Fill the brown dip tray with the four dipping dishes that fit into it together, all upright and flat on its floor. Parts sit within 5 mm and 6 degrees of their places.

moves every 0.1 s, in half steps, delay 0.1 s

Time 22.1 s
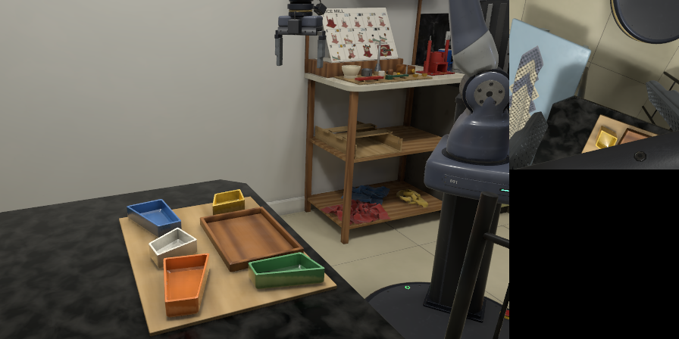C520 R530545567501600500586499449110e608470539

hold
B503497500
B512490500
R498500499 B523481500
B533473500
B540467500
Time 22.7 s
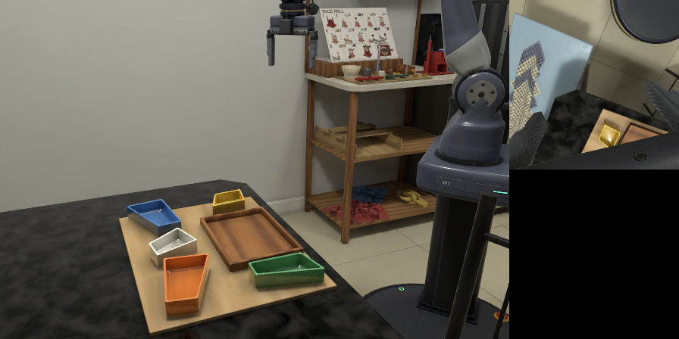C520 R522545564501600499586499449110e602470537

B544465500
B544465500
B540467500
B533472500
B524480500
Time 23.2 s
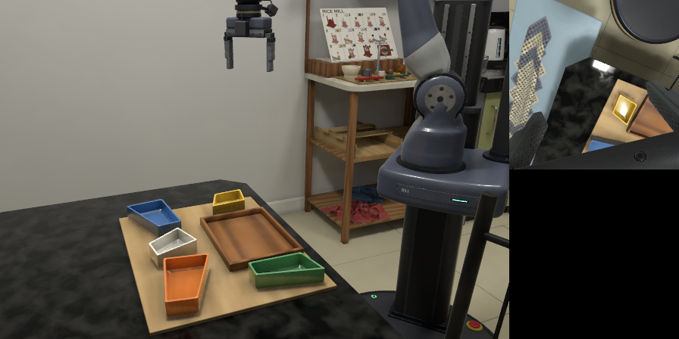C520 R493545554501600500586499449110e574470527

B514489500
hold
hold
hold
hold
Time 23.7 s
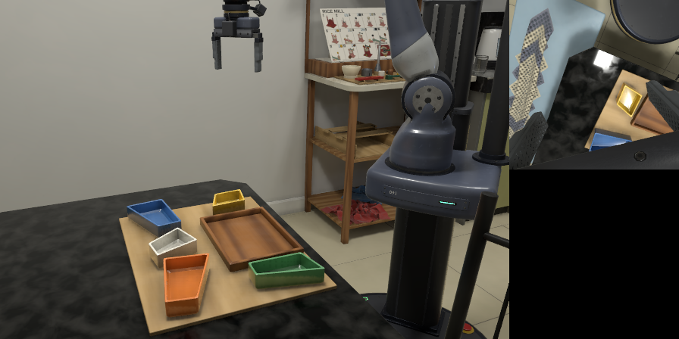C520 R488545552501600500586499449110e566470524

hold
hold
R502506489500496500488
R502516478500490500476
R502532463500482500500
R502550452500476500473
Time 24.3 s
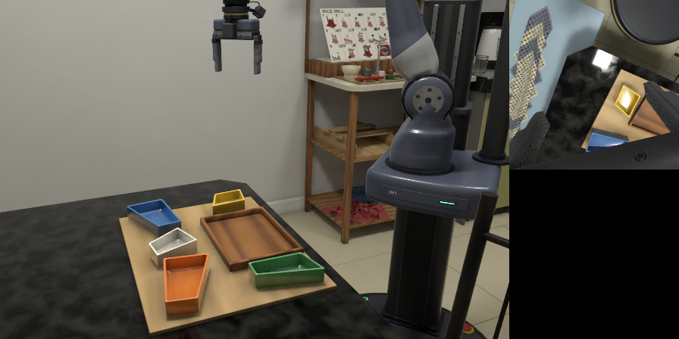C520 R488547549501600500588499453101e566470523

R503566443500474500500
R505578439502472501479
R505588439501470503500
R504594438499470502485
R503598440500472500500
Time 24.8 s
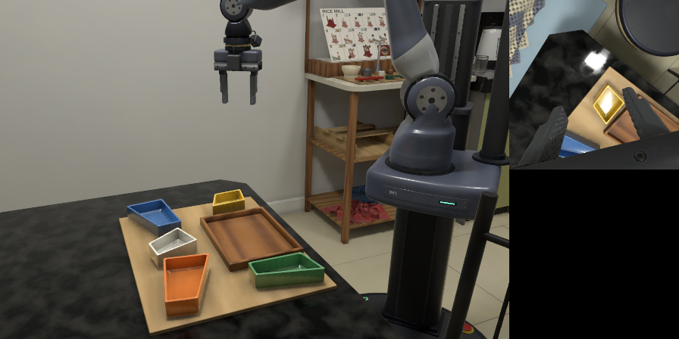C520 R489566534500600500597500477062e563471519

R503602440500472500485
R504606438500470500500
R504606441499472502484
R504602446499474502500
R502592452499476502500
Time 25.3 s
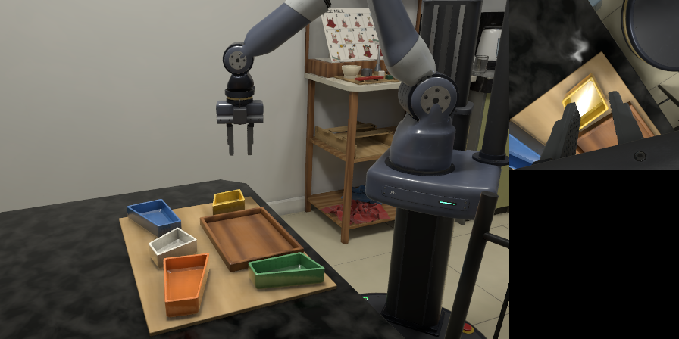C520 R489595517500600500600499504029e550477514

R504568464500482500500
R502544478500490500500
R502520489499496502500
hold
hold
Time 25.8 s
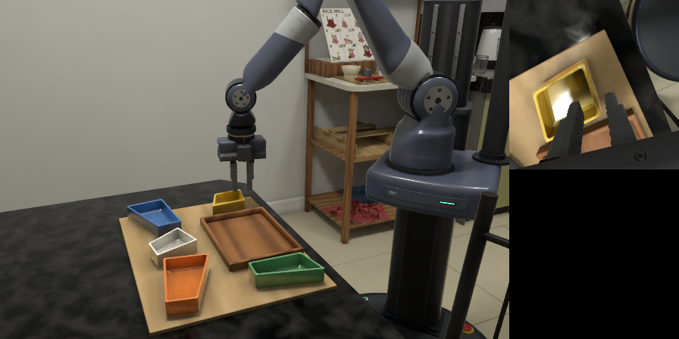C520 R490612509500600500598500518026e540485510

hold
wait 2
R500512500
R500524500
R500528500
R502528501500500500490
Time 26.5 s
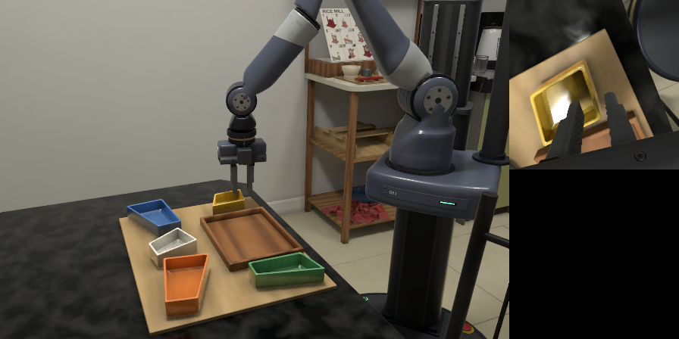C520 R490615509500600500598500518026e539486510

R502522501
R500514500
hold
hold
R503498499500500500484
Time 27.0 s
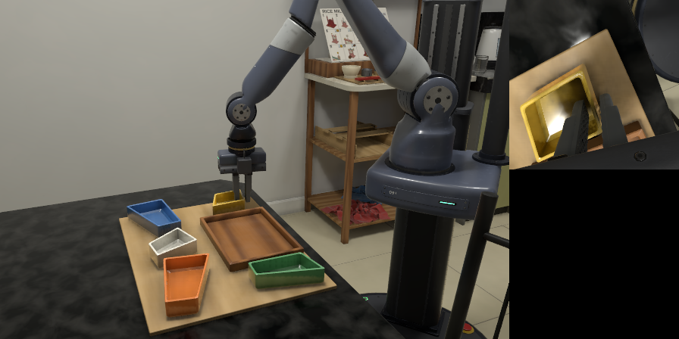C520 R490620509500600500598500518016e535489510

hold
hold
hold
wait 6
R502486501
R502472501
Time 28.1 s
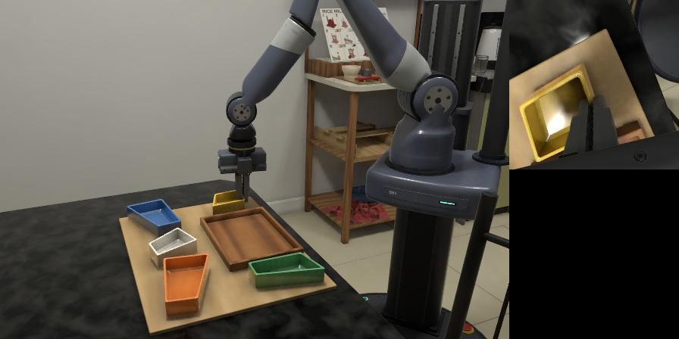C520 R490620509500600500598500518003e535489510

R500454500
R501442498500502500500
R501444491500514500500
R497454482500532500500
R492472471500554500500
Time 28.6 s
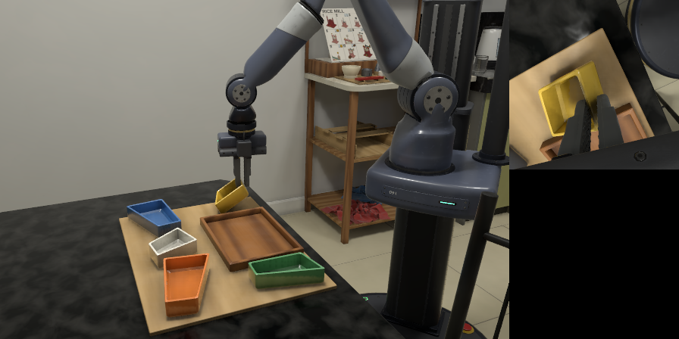C520 R490608508500600500599500514011e543483510

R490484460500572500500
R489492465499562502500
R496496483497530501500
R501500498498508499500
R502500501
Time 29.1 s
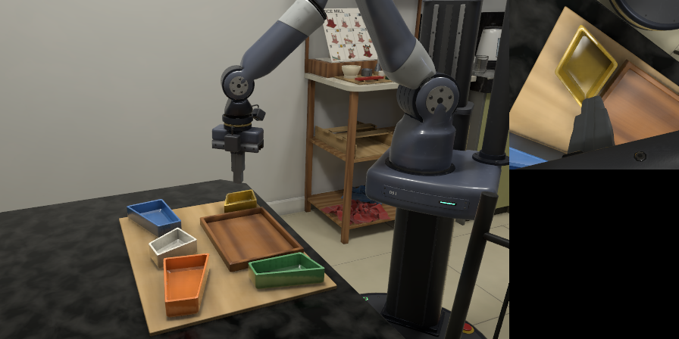C520 R488603501500600500594500467000e545481506

hold
R502500501500498500526
R517510514500476500500
R538522529500448500500
R544530535502436501500
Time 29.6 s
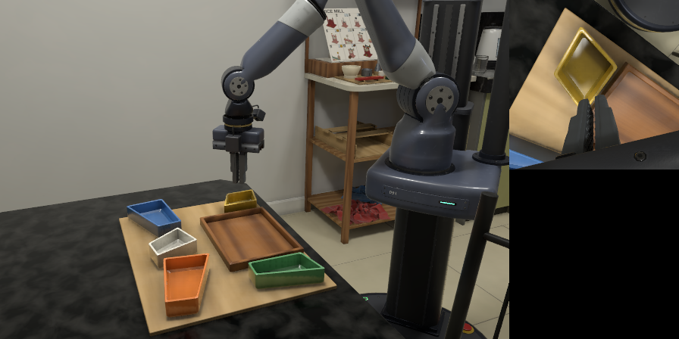C520 R489604502500600500596500473010e545481507

R539534532502442501500
R528526520500462500500
R512510508
hold
R500498500500500500500
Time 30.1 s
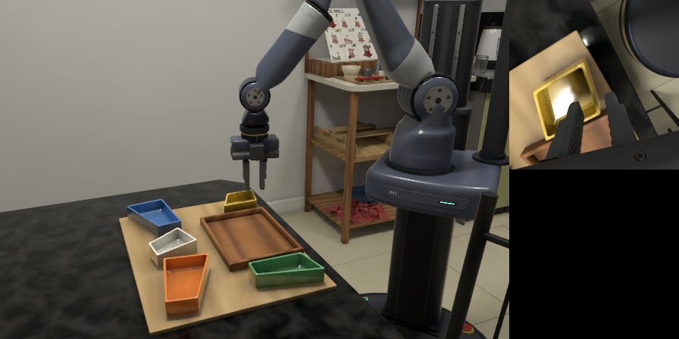C520 R498611508500600500599500514026e544482510

hold
R500500500
R500510500
R500524500
R500532500
R500532500502498501490
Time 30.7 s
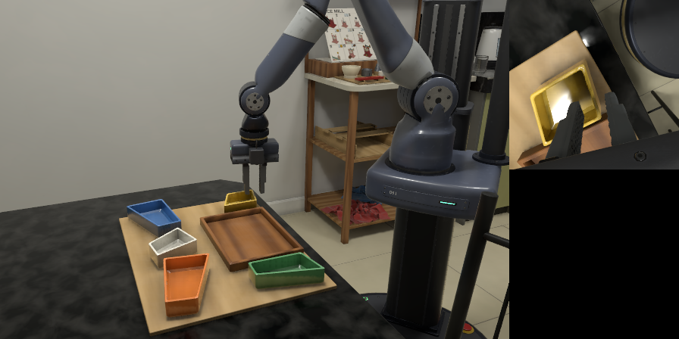C520 R497615508500600500599500514026e542483510

R501524498
R503514499500500500500
R502508501
hold
hold
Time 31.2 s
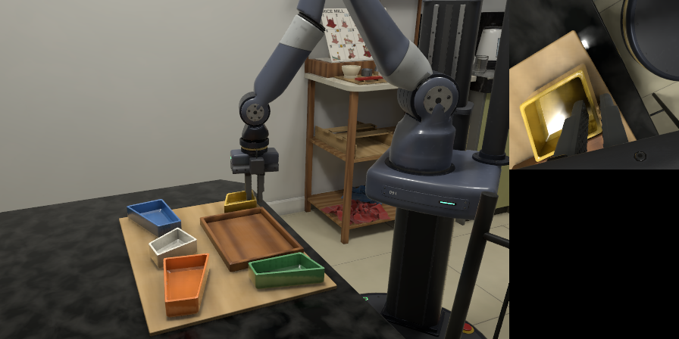C520 R497620508500600500599500514016e538486509

R500498500500500500484
hold
hold
hold
hold
